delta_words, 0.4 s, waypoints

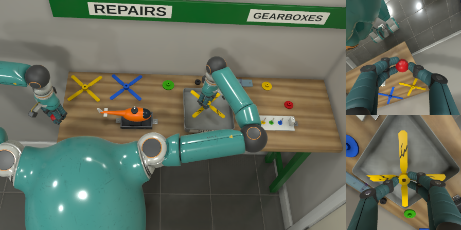R 233 1270 850, 2 100 2, -67 3 -74, 17, tips 0 -18 145, 12 17 146, -12 16 146. L -348 1166 692, 0 100 0, -87 0 50, 17, tips 0 17 144, 12 -17 146, -12 -18 146. Base. Camera 1342, 6 85 52, 100 -7 0

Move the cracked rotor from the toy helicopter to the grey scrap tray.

R down 17 tipaway 0 close 15t500510497i500492498m500493498 L right 0 close 15t500474487i500521492m500523490 B500500500
